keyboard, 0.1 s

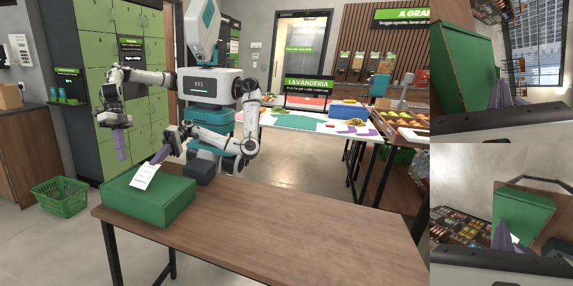R -341 376 793, 22 87 -44, 41 33 85, 0. L -228 406 805, -41 30 -86, -13 -95 -27, 0. Base. Camera 558, 1 36 93, 100 -2 0

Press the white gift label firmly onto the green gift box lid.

R> d5 f3 s5 L> f4 w2 i1 x1
